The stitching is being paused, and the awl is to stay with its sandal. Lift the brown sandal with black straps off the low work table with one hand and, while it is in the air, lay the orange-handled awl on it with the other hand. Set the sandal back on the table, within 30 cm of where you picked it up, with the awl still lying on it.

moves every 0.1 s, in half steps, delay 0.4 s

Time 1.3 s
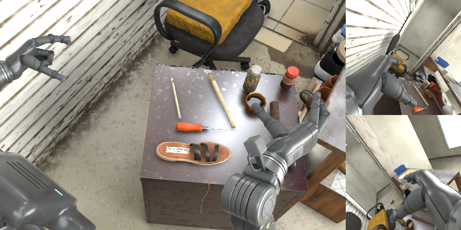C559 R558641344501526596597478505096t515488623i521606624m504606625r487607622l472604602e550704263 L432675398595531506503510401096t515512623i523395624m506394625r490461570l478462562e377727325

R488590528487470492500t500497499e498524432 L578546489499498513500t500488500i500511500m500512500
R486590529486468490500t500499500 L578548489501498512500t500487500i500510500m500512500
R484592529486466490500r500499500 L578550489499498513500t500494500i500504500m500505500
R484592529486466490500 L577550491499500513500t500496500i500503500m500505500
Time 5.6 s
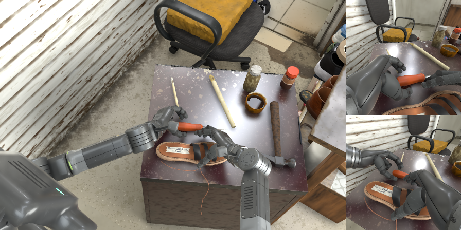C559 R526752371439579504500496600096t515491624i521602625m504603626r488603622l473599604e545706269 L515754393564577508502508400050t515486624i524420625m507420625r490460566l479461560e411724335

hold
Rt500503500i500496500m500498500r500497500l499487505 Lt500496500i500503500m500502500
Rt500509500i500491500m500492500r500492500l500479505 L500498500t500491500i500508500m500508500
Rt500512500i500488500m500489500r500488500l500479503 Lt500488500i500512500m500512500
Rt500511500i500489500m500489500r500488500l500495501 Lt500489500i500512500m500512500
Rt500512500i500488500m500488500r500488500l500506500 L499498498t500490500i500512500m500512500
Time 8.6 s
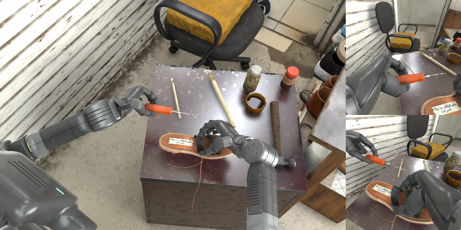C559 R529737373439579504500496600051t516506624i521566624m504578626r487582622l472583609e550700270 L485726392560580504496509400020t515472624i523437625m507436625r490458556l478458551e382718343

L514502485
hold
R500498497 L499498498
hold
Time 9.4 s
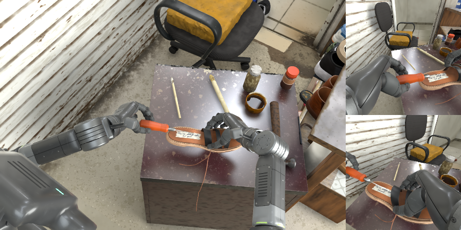C559 R534733375439579504500496600050t516506624i521565625m504578626r488582622l472582609e550697272 L486726379559581503495508400020t515472624i523437625m507436625r490458556l478458551e385722339

R502498496506498505500 L557506491500498497500
R500496497505500504500 L562504490500500497500e557504501
L560502491500500497500
L548504495501500494500
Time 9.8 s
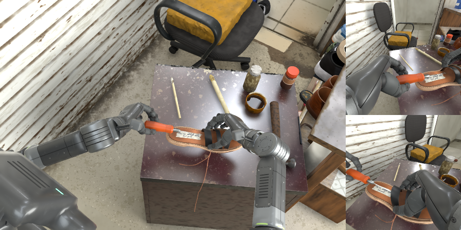C559 R534733375437577506500493600050t516506624i521565625m504578626r488582622l472582609e550698272 L493727378560580504495508400020t515472624i523437625m507436625r490458556l478458551e392723339

L534506496500500493500
R499498498 L518508497500500493500
L509506496498500494500
L503504498499500496500t504473490r500499500
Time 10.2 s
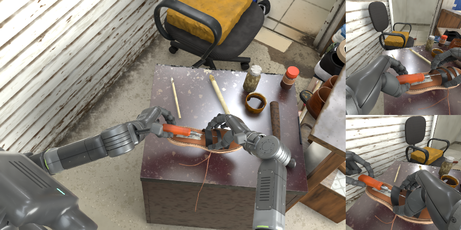C559 R534733375435576507500491600050t516506624i521565625m504578626r488582622l472582609e550699271 L506728376562579504496509400020t515472624i523437625m507436625r490458556l478458551e402724338

L502500499
hold
hold
Lt503479493i499510496m499510496
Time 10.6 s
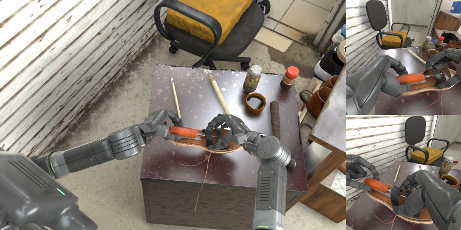C559 R534733374436576507500491600050t516506624i521565625m504578626r488582622l472582609e550699271 L509730376565576503496508400020t515472624i523437625m507436625r490457556l478458551e404725336

L497498500t501493498i500503499m500503499
Lt500501500i500499500m500499500
Lm500499500
Lt500501500i499498500m500498500
Lt500502500i500498500m500498500
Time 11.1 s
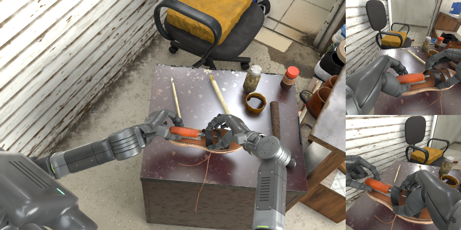C559 R534733374436576507500491600050t516506624i521565625m504578626r488582622l472582609e550699271 L509730376565576504496508400021t515472624i524437625m507436625r490457556l478458551e404725336

Lt500505500i500493500m500494500r500501501l500501501
Lt500509500i500490500m500491500r500500503l500502504
Rm500485495r499496499l500498500 Lr500501504l500501503
Lt500504500i500495500r500501503l501502504
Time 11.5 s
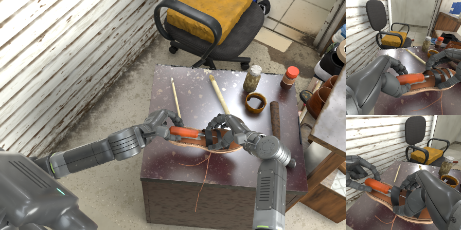C559 R534733374436576507500491600050t516506624i521565625m504578626r488582622l472582609e550699271 L509730376565576504496508400026t515474624i523434625m507433625r490457556l478458551e404725336

Lr500503504l501502503
Lr500502504l501501503
L499496498r500502503
L497482500r500500502l500500501
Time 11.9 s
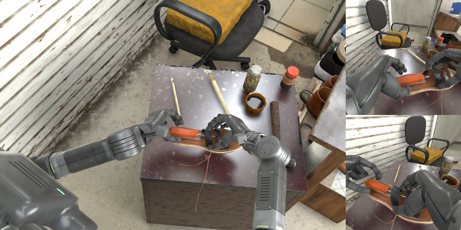C559 R534733374436576507500491600050t516506624i521565625m504578626r487582622l473581609e550699271 L509730376565576504496508400043t515482624i523425626m507424625r490458560l478460555e404725336

L493466500r500500502l500500501
R499502498 L487444502l500500501e503486522
R499510498t499531496i499489496m501484495l500498500 L480430507r500499501l500499501e505480531
R497522500 L475420513e506478533
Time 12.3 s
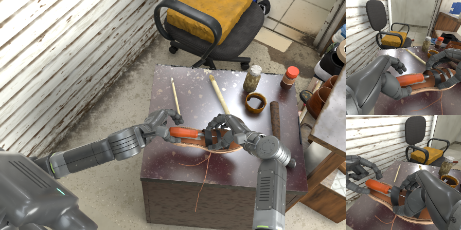C559 R534733374436576507500491600050t516506624i521565625m503578626r487582621l472581609e550699271 L509730376565576504496508400044t515483624i523424626m507424625r490461564l479461558e404725336

R499532498 L473426514e505478531
R499544498 L476438515e504480529
R499552498 L480452514e502484523
R496550498 L489474508e501490512
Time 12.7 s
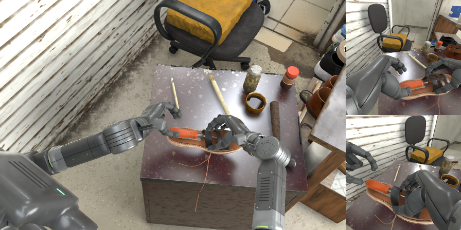C559 R534735374436576507500491600050t516506624i521565625m503577626r487582621l472580609e549700271 L506717377565576504496508400044t515483624i523424626m507424625r490460566l478461559e405721342

R499538498 Le501496504
R499528498
R499520498t498531496i500490497m502484495r501496500l500498500
R499510498
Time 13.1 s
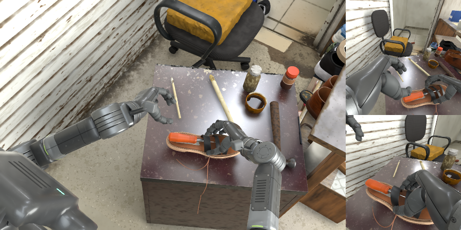C559 R534745374435576507500491600050t516506624i520565624m503577626r487582621l472580609e545703273 L501706380565576504496508400044t515483624i523424626m507424625r490460566l478461559e405718346

R499506498
hold
hold
L499498498
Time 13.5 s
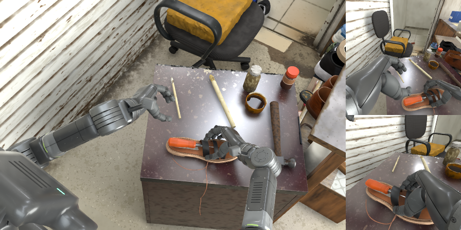C559 R534752374435576507500491600050t516506624i521565624m504577626r487582622l472580609e543704275 L501706380565576504496508400044t515483624i523424626m507424625r490460566l478461559e405718346

hold
hold
hold
hold
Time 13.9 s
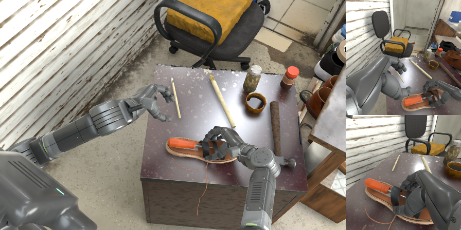C559 R534752374435576507500491600050t516506625i521565624m504577626r488582622l472580609e543704275 L501706380565576504496508400044t515483624i523424626m507424625r490460566l478461559e405718346

Rt498518499i500494498m500491497r500498500l500499500
Rt500502500i500499500m500499500r500499500l500499500
Rt500499500i500501500m500501500r500501500l500501500
Rt500499500i500502500m500502500r500502500l500502500
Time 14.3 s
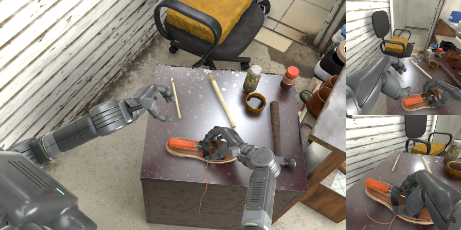C559 R534752374435576507500491600050t516506625i521565624m504577626r488582622l472580609e543704275 L501706380565576504496508400044t515483624i523424626m507424625r490460566l478461559e405718346

Rt500498500i500502500m500503500r500503500
Rt499498500i500502500m500504500r500503500l500503500
Rt499493500i500512501m500510500r500507500l500509500
Rt499487499i500524501m500514499r500512500l500512498
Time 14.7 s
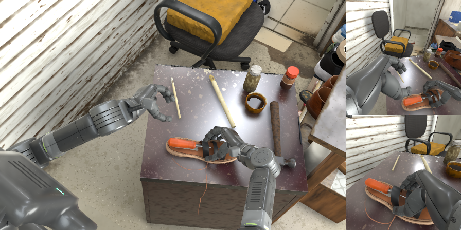C559 R534752374435576507500491600053t516504624i521566625m504578626r488582622l472581609e543704275 L501706380565576504496508400044t515483624i523424626m507424625r490460566l478461559e405718346

Rt499486498i500528500m500516499r500513500l500513496
Ri500518500m500514499r500514500l501509496
Rt500496499r500507500l500507497
Rt500500501i500504500m500504500l500504498
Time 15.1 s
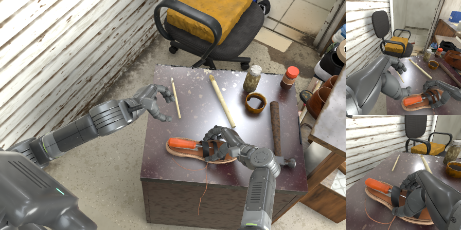C559 R534752374435576507500491600066t516499625i521575626m504586626r488589622l472589609e543704275 L501706380565576504496508400044t515483624i523424626m507424625r490460566l478461559e405718346

Rt500502501i500504499
Rt500503501
Rt500503501
R499496498i500501500
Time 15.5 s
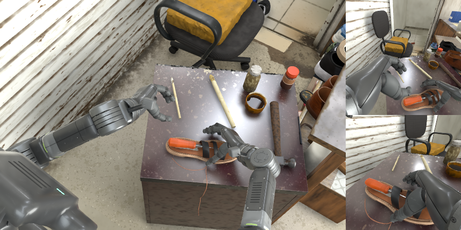C559 R534752374435576507500491600096t515487623i521598626m504602625r487603622l473600605e543704275 L501706380565576504496508400044t515483624i523424626m507424625r490460566l478461559e405718346

hold
R499496498
R499496498
R499494498
R500488500
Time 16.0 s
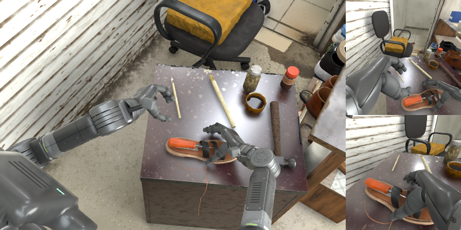C559 R534752374435576507500491600096t515491624i521603625m504603625r487603622l472601604e543704275 L501706380565576504496508400044t515483624i523424626m507424625r490460566l478461559e405718346

R502476499
R506460498
R512440496
R518426497
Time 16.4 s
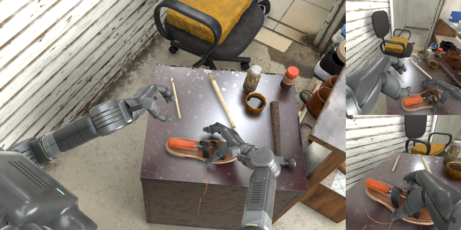C559 R534751374435576507500491600096t515491624i521603625m504603625r487603622l472601604e543704275 L501706380565576504496508400044t515483624i523424626m507424625r490460566l478461559e405718346

R520422498
R522424497
R524424495
R524430495e524466503
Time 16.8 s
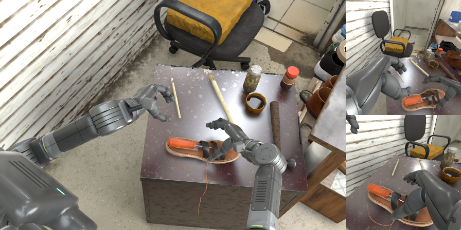C559 R537740374436576507500491600096t515491624i521603625m504603625r487603622l472601604e548701272 L501706380565576504496508400044t515483624i523424626m507424625r490460566l478461559e405718346

R520442498
R513462498
R503482498
hold
